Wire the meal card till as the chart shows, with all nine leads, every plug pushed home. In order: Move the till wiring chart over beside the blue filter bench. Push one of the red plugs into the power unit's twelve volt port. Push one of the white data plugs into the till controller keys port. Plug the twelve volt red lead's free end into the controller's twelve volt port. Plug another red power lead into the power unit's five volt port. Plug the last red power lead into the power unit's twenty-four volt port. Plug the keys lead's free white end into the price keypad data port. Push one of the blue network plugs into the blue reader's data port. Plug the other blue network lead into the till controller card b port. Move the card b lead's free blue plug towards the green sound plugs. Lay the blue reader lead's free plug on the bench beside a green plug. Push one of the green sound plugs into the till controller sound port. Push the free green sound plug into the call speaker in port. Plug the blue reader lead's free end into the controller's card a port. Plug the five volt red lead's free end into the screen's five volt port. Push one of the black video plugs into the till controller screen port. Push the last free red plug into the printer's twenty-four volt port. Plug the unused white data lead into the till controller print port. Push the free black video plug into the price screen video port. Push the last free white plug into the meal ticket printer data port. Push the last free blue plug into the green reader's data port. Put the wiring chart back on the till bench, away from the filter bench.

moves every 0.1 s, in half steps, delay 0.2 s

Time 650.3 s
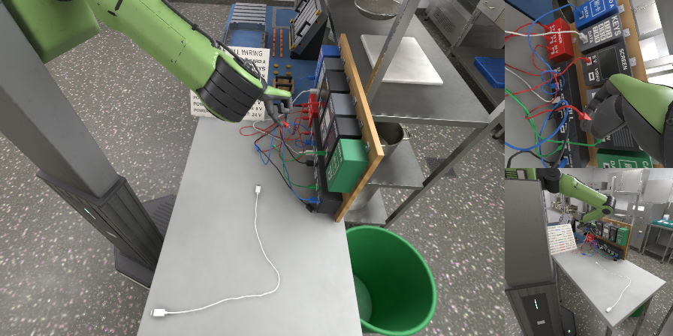C551 R534639410537584459579495561000t517538623i518560625m507546562r490543556e497566348

R528502526496470500500
R530502522496470500500
R534502520496470502500t503518492
R538504519496470502500t503511496i500486495
R541504515496472502500t503509497i500488496
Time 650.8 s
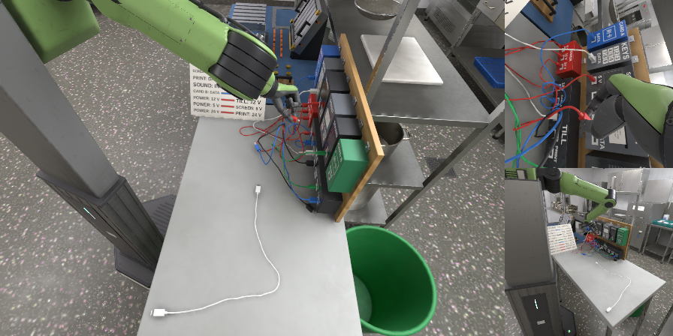C551 R543640418547583469556499583000t517538623i518560625m507546562r490543556e504554353

R543504511496472502500t502508497i500490496
R545506509496470502500t501511496i502488495
R544506503496472502500t500514495i502485495
R530502500498482500500t500516494i503483494
R512500501500492500500t500518493i503481493
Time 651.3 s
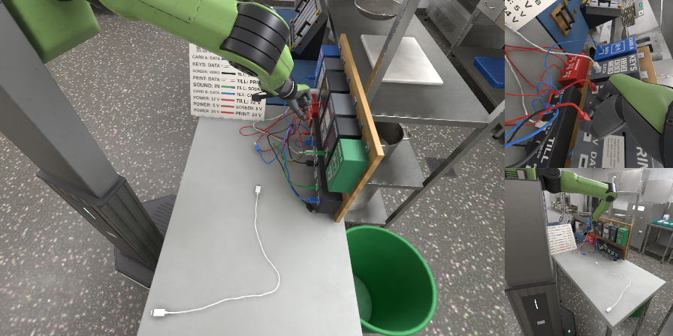C551 R554641421552583478534504594000t519537623i516560625m507546562r490543556e507549357

Rt501519493i504480492
Rt500511496i502487495
Rt499506498i501492497
Ri500491497
hold
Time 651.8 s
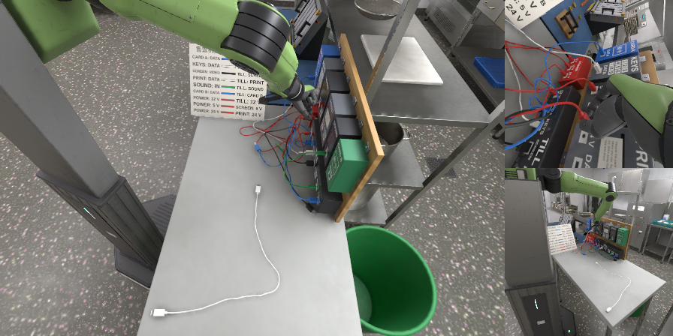C551 R557641421553583481528504596000t518538623i516561625m507546562r490543556e507548358

R500502498
hold
hold
hold
hold
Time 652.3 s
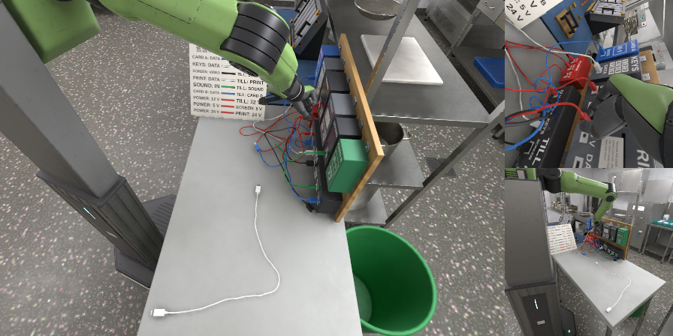C551 R557642421553583481528504596001t517537623i516561625m507546562r490543556e507549357

R502508494496490502500
R505514488492478505500
R509516483490472505500
R509514483492474505500
R511512485500484504500
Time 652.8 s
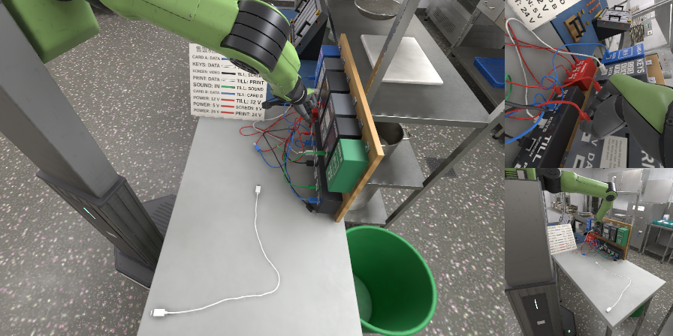C551 R558644419553583484515509599001t517537623i516561625m507546562r490543556e508547358

R511510489506494502500t499507498
R510508493508500499500
R508504495506500500500
R508502497504500500500
R508500499
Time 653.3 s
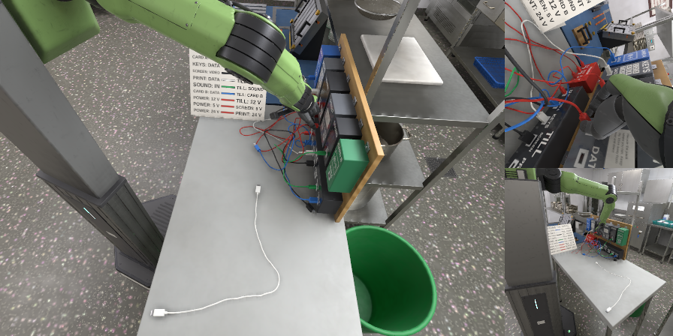C551 R561647416553584491507506600001t516537624i516560625m507546562r490543556e505552355

R506500502504500500500
R506500502504500500500
Rt499510497i501490497
Rt499512496i502488496
R504500500t499515495i502486495
